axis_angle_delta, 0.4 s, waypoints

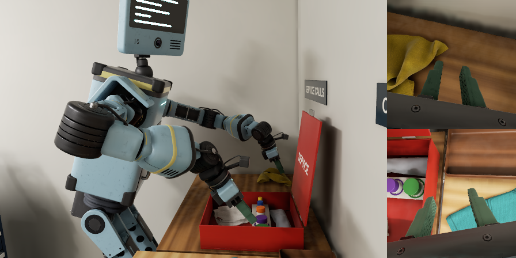R 402 -397 919, 58 8 -81, 10 -99 -2, 49. L 647 187 856, 42 8 -90, -14 -98 -15, 27. Base. Camera 285 -1179 1285, -2 99 -16, 100 1 -6

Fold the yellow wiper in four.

right position: 0.0 0.0 0.0
left position: 4.8 2.2 -7.6; rotation: -0.66 0.50 0.56 11.9
base: 0.0 0.0 0.0
